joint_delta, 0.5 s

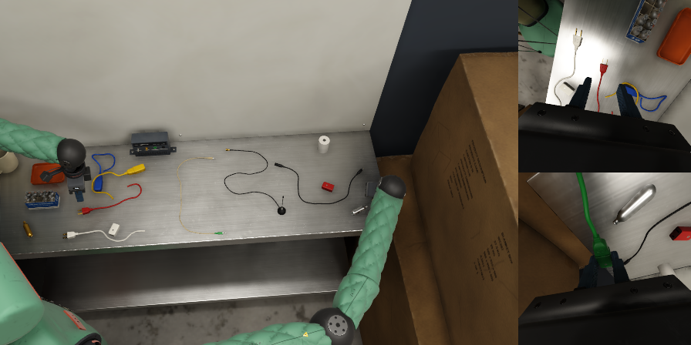R joints 77 44 -79 54 -89 59 -20, 1068 -497 57, 41 22 -89, -46 89 1, 24. L joints 114 68 -123 138 91 -83 -157, 496 317 131, -11 9 -99, 69 72 -1, 46. Torso joints 736. Camera 71 -615 1624, 46 27 -85, 53 -85 2

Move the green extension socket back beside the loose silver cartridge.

R488438505407506479464476 L500500500501500500500500
